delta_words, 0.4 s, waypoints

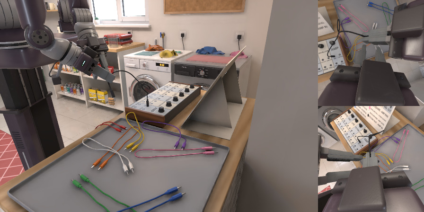R -167 194 655, 65 64 40, 52 1 -85, 2. L -202 186 680, 34 76 -55, -85 0 -53, 30. Base. Camera 1286, -1 42 91, 100 3 0

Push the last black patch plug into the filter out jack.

R close 2 L right 13 down 28 tipnear 10 cw 4 tipright 12 close 8 B500500500
